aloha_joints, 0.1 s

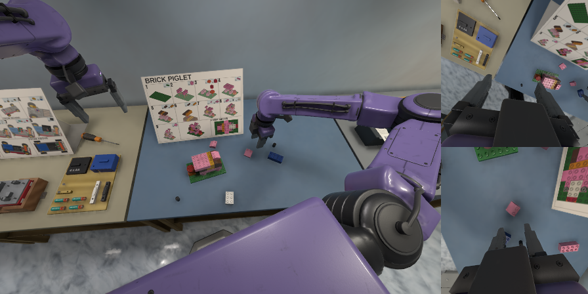R joints 105 73 57 115 -70 -84 -20, 435 -328 101, 1 1 -100, 100 -8 0, 41. L joints 148 -3 14 79 18 -82 38, 560 145 339, 0 0 -100, 0 -100 0, 94. Torso joints 773. Base. Camera 114 -27 695, 50 -21 -84, -38 -92 0
[2.586, -0.047, 0.237, 1.382, 0.320, -1.432, 0.669, 1.00, 1.830, 1.280, 0.993, 2.013, -1.222, -1.461, -0.348, 0.44, 0.773, 0.000, 0.000, 0.000]

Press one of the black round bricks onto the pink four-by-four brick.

[2.586, -0.047, 0.236, 1.381, 0.320, -1.433, 0.669, 1.00, 1.789, 1.401, 0.949, 1.884, -1.274, -1.382, -0.610, 0.44, 0.772, 0.000, 0.000, 0.000]
